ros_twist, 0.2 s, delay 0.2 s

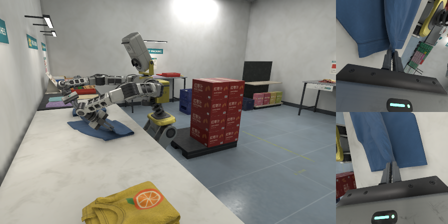R 529 -162 906, -42 37 -83, 91 17 -38, 4. L 362 245 867, -73 -12 -68, -66 -12 74, 6. Base. Camera 557 1418 1295, -43 -86 -27, -90 44 1

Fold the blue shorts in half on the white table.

right_twist: {linear: {x: 0.046, y: 0.009, z: -0.085}, angular: {x: 0.07, y: -0.27, z: 0.00}}
right_gripper: {position: 0.004}
left_twist: {linear: {x: 0.026, y: 0.005, z: -0.043}, angular: {x: 0.01, y: -0.10, z: 0.00}}
left_gripper: {position: 0.005}
cmd_vel: {linear: {x: 0.000, y: 0.000}, angular: {z: 0.00}}
